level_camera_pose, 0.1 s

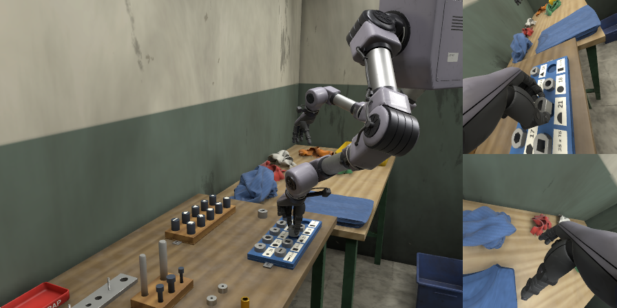R 321 379 1786, 8 99 -10, -37 12 92, 96, tips 15 -12 123, 26 105 124, 5 106 125, -16 106 122, -40 102 103. L 201 532 1186, 0 100 0, 8 0 -100, 29, tips 15 -24 124, 22 -67 125, 5 -67 125, -12 -43 56, -28 -40 51. Base. Camera 585, 0 24 97, 100 0 0
R580595697508599490463512592096t500500500i500500500m500500500r500500500l500500500 L550633547500600500508500400029t500500500i500500500m500500500r500500500l500500500 B500500500

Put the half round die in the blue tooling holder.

L550635547501600499511499401014t502478494i499510497m500512495
